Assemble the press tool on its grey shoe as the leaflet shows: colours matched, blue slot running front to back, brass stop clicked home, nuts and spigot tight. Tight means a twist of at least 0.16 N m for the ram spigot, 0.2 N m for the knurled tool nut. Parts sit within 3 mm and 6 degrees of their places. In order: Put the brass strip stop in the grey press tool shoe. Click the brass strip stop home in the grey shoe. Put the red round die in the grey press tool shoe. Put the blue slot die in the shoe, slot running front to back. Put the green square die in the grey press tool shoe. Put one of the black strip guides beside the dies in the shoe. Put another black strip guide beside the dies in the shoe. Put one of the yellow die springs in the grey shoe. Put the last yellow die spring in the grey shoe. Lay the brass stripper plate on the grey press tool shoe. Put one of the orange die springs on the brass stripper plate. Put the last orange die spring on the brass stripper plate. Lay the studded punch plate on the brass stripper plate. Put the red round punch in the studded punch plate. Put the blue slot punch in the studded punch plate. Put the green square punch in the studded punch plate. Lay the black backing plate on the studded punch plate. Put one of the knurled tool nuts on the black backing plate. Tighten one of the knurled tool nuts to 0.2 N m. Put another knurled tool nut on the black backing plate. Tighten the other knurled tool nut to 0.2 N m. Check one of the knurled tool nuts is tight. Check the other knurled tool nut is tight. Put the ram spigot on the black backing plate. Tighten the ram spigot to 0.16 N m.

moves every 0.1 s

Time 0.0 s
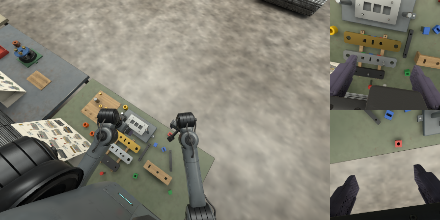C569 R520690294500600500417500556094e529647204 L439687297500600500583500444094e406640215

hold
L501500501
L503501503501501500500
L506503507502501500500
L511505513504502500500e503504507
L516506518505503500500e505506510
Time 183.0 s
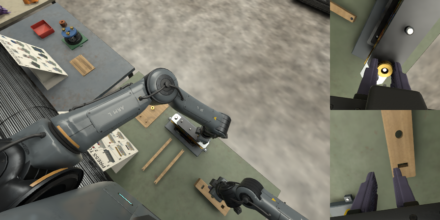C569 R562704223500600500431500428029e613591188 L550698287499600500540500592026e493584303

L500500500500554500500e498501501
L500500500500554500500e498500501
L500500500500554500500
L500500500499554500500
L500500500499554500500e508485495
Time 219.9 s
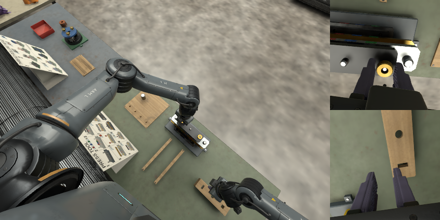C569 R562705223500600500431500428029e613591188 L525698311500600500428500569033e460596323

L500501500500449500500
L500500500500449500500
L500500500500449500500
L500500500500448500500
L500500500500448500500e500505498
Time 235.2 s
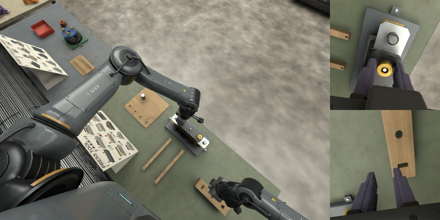C569 R562705223500600500431500428029e613591188 L525698311500600500551500586033e466585324

L500501500500446500500
L500500500500446500500
L500500501500447500500
L500500500500447500500
L500500500500446500500
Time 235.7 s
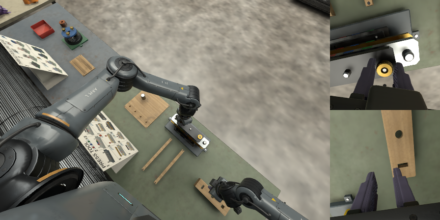C569 R562705223500600500431500428029e613591188 L525698311500600500462500593033e461594323

L500500500500446500500
L500500500500447500500
L500500500500447500500
L500501500500446500500
L500501500500446501500
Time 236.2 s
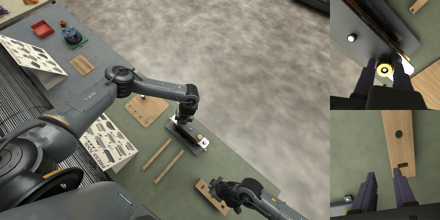C569 R562705223500600500431500428029e613591188 L525698311500600500400500505033e457602321

L500500500500446501500e500504498
L501500500500446500500e500500500
L500499500501446500500e500498501
L499500499500446500500e500499500
L500500500500447500500e500499500
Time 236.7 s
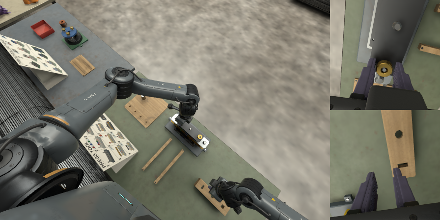C569 R562705223500600500431500428029e613592188 L525698311500600500444500417033e457604320

L500501501500447500500e500501500
L501500500500446500500e500501500
L500500499500446500500e500499500
L500500500500446500500e499501499
L500500500500446500500e500500500
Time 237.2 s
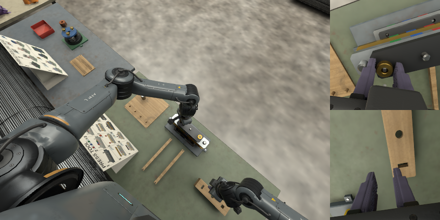C569 R562705223500600500431500428029e613591188 L525698311500600500541500409033e457604320

L500500500500446500500
L501499500500459500500e498504499
L499500500500480500500
L500500501500495500500
L500500500
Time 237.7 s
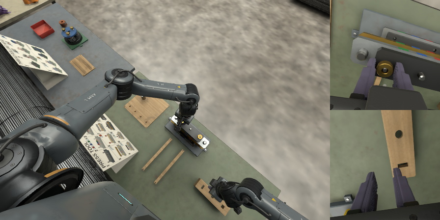C569 R562704223500600500431500428029e613591187 L525698311500600500579500439033e456605320

L500500499500501500467
hold
hold
hold
hold
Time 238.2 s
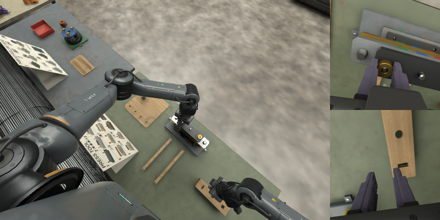C569 R562704223500600500431500428029e613591187 L525698311500600500579500438026e456605320

hold
L500500500500512500500
L500500500500534500500
L500500500500549500500
L500500500500553500500e506485505
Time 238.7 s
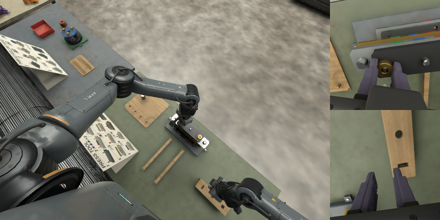C569 R562704223500600500431500428029e613591187 L525698311500600500536500407026e457602321

L500500500500553500500
L500500500500554500500
L500500500500554500500
L500500500500554500500
L500500500500554500500e511485502
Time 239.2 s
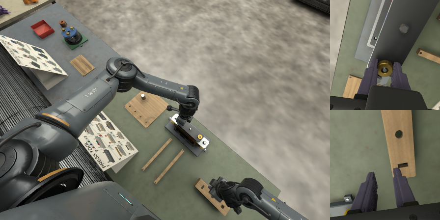C569 R562705223500600500431500428029e613591188 L525698311500600500439500421026e460595323

L500500500500553500500
L500500500500553500500
L500500500500554500500e510483501
L500500500500554500500
L500500500500554500500
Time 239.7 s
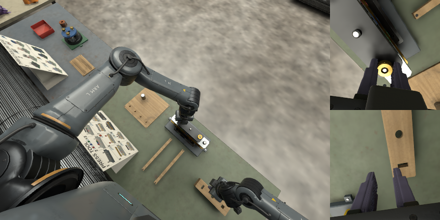C569 R562704223500600500431500428029e613591188 L525698311500600500401500511026e465586324

L500500500501554500500
L500500500501554500500
L500500500500553500500e504495499
L500500500500553500500e500499500
L500500500500554500500e500500500
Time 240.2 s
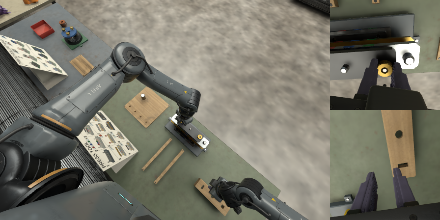C569 R562705223500600500431500428029e613591188 L525698311500600500458500591026e469581323

L500500500500554500500e500500500
L500500500500554500500e500499500
L500500500500554500500e500500500
L500500500500554500500e499501500
L500500500500554500500e499501500
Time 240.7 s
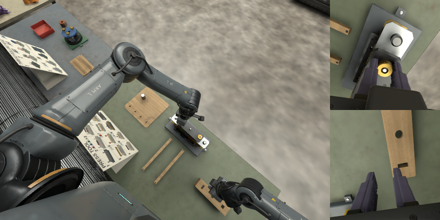C569 R562705223500600500431500428029e613591188 L525699311500600500556500583026e469582323

L500500500500553500500e501498500
L500500500500553500500
L500500500500554500500
L500500500500554500500
L500500500500542500500
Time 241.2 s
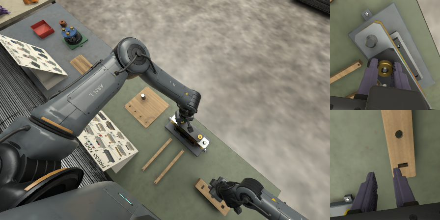C569 R562704223500600500431500428029e613591187 L525698311500600500600500498026e473576322

L500500500500520500500
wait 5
L500501500
hold
hold
L500501500500500500510
L500501500500500500507
hold
hold
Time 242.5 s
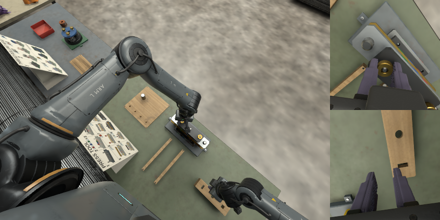C569 R562704223500600500431500428029e613591187 L525698311500600500599500489031e474575321

hold
hold
L500500500500488500500
L500500500500467500500
L500500500500452500500
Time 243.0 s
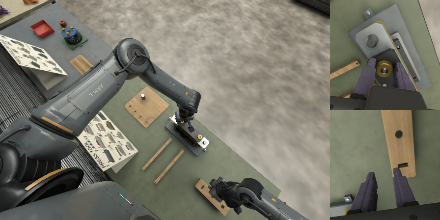C569 R562704223500600500431500428029e613591187 L525699311500600500598500522033e472577322

L500500500500448500500
L500500500500447500500
L500500500500447500500
L500500500500447500500
L500500500500447500500
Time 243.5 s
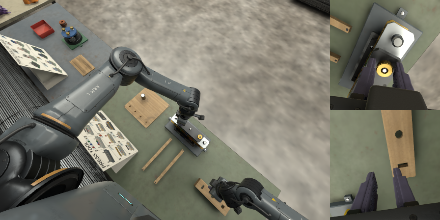C569 R562704223500600500431500428029e613591187 L525698311500600500543500590033e466586324

L500501500500447500500
L500501500500447500500
L500500500500448500500
L500500500500448500500
L500500500500447501500
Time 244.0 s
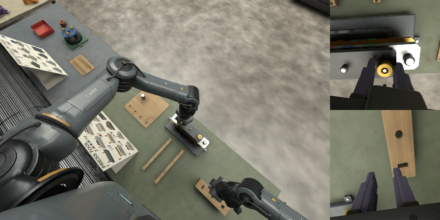C569 R562704223500600500431500428029e613591187 L525699311500600500439500579033e460595323

L500500500500447501500
L500500500501447500500
L500501500501447500500
L500501499500447500500e496510496
L500500500500448500500
